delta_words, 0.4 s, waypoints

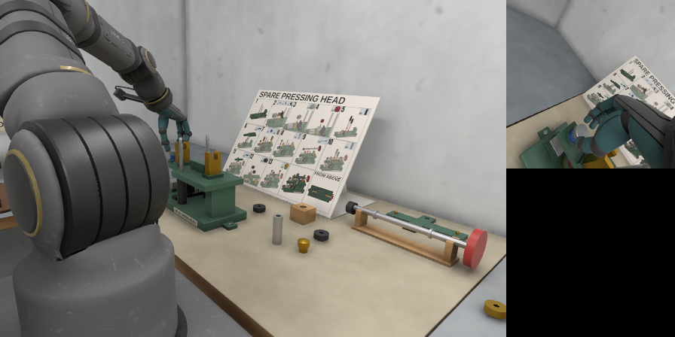R -190 164 826, -1 100 5, 57 -3 82, 24, tips 13 20 104, 18 58 105, 4 57 104. Base. Camera 1117, 1 25 97, 100 -3 0

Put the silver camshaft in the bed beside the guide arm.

R up 20 open 9t500495500i500506500m500505501 B500500500
